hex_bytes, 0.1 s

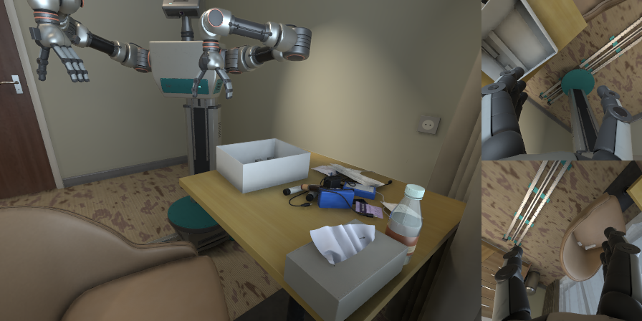R -581 22 811, 0 100 0, 98 0 -21, 126, tips 0 -75 145, 23 74 147, 0 74 147, -23 74 147. L -108 78 936, 0 100 -2, -98 1 18, 118, tips 0 69 145, 23 -66 147, 0 -66 147, -23 -66 147. Camera 382, 1 35 94, 100 -2 0

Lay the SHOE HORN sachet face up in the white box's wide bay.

8008018008008008000008008008008008008008008008008008008007FF6DF8637FF81C7BB3578007E280380083E80280083E80280083E802
